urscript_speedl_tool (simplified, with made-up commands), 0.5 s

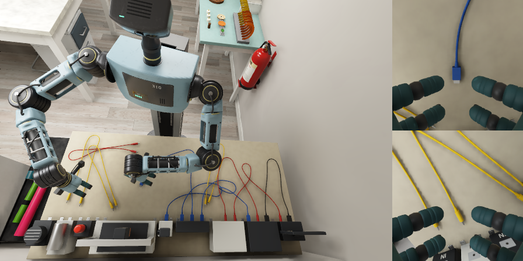R -410 883 143, 0 100 0, 90 0 -43, 26, tips 19 -21 109, 19 21 109, -19 21 109, -19 -21 109. L -150 902 195, 0 100 1, 94 1 -34, 26, tips 19 21 109, 19 -21 109, -19 -21 109, -19 21 109. Base. Camera 984, 11 88 46, 99 -13 0

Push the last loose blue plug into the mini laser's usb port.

right: speedl(in_tool([0.000, 0.000, 0.000, 0.00, 0.00, 0.00]), a=5)
right: rq_move(194)
right: set_thumb([0.000, 0.000, 0.000])
right: set_index([0.000, 0.000, 0.000])
right: set_middle([0.000, 0.000, 0.000])
right: set_ring([0.000, 0.000, 0.000])
left: speedl(in_tool([0.021, -0.003, 0.135, -0.02, -0.02, -0.02]), a=5)
left: rq_move(194)
left: set_thumb([0.000, 0.000, 0.000])
left: set_index([0.000, 0.000, 0.000])
left: set_middle([0.000, 0.000, 0.000])
left: set_ring([0.000, 0.000, 0.000])
set_base([0.000, 0.000, 0.000])
